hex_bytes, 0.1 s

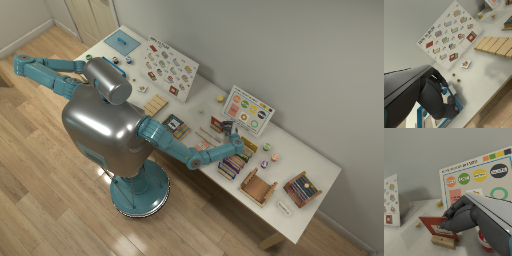R 205 1539 886, -66 50 55, 64 0 77, 0, tips 15 38 125, 21 53 126, 4 54 126. L -545 1465 1163, 0 100 0, -73 0 -68, 16, tips 17 -25 106, 17 -69 108, 7 -44 74. Base. Camera 2438, 1 87 49, 100 -1 0

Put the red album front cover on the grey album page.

8BC7FE7A4800800800FFF80C8697D98017C07E68007D87F2800800800800800800D5B800800800800800800800800800800800800
